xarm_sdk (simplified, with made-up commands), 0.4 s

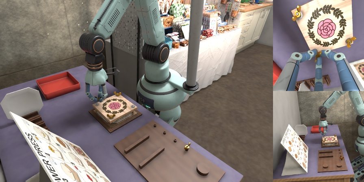R 377 49 90, 0 0 -100, 77 64 0, 10, tips 0 -13 146, 10 7 145, -11 8 146. Base. Camera 690 650 560, -56 -62 -54, -75 66 1
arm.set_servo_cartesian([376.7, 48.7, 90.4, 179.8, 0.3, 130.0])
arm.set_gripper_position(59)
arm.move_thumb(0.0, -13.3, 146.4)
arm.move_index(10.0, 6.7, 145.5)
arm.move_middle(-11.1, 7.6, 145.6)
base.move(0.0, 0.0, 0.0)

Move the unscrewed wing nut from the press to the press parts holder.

arm.set_servo_cartesian([341.2, 144.6, 92.7, 180.0, 0.0, 145.3])
arm.set_gripper_position(0)
arm.move_thumb(0.0, -5.3, 142.4)
arm.move_index(6.0, 0.7, 142.5)
arm.move_middle(-7.1, 0.7, 142.6)
base.move(0.1, 0.0, 0.0)
